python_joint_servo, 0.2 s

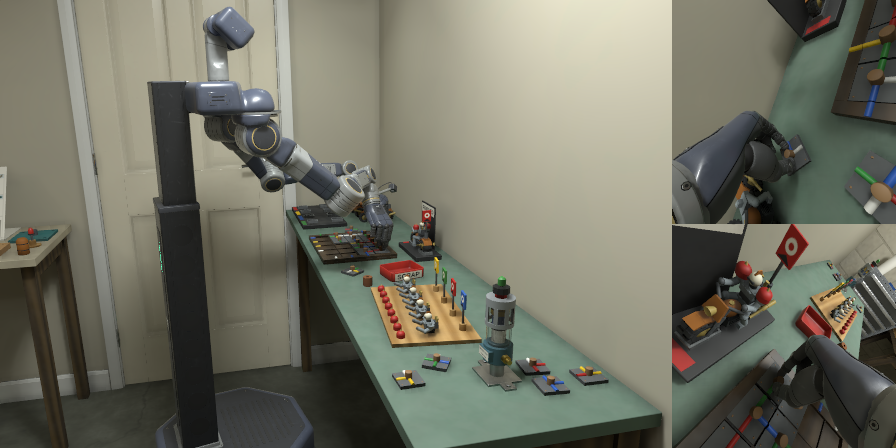R joints -2 54 -64 56 24 -112 131, 520 -76 36, -3 7 -100, 7 -100 -7, 3, tips 15 32 124, 16 56 126, 6 45 64, -10 42 58, -22 41 52. L joints 29 50 -47 48 54 -53 -56, 672 241 27, 18 16 -97, -67 74 0, 5, tips 15 -33 125, 15 -63 125, 7 -43 74, -10 -40 66, -21 -39 59. Torso joints 611. Base. Camera -291 -1614 566, 38 89 -25, 92 -39 -2
right.servo_j([-0.040, 0.947, -1.117, 0.972, 0.413, -1.957, 2.292])
right.gripper.move(0.003)
right.move_thumb(0.015, 0.032, 0.124)
right.move_index(0.016, 0.056, 0.126)
right.move_middle(0.006, 0.045, 0.064)
right.move_ring(-0.010, 0.042, 0.058)
right.move_little(-0.022, 0.041, 0.052)
left.servo_j([0.506, 0.878, -0.817, 0.831, 0.951, -0.927, -0.977])
left.gripper.move(0.005)
left.move_thumb(0.015, -0.033, 0.125)
left.move_index(0.015, -0.063, 0.125)
left.move_middle(0.007, -0.043, 0.074)
left.move_ring(-0.010, -0.040, 0.066)
left.move_little(-0.021, -0.039, 0.059)
torso.move(0.611)
base.move(0.000, 0.000, 0.000)

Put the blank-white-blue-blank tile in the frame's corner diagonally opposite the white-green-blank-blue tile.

right.servo_j([-0.055, 0.943, -1.133, 0.965, 0.387, -1.957, 2.317])
right.gripper.move(0.000)
right.move_thumb(0.016, 0.043, 0.122)
right.move_index(0.018, 0.048, 0.123)
right.move_middle(0.006, 0.044, 0.065)
right.move_ring(-0.010, 0.042, 0.057)
right.move_little(-0.021, 0.041, 0.052)
left.servo_j([0.504, 0.878, -0.816, 0.828, 0.952, -0.926, -0.977])
left.gripper.move(0.001)
left.move_thumb(0.015, -0.038, 0.125)
left.move_index(0.015, -0.059, 0.125)
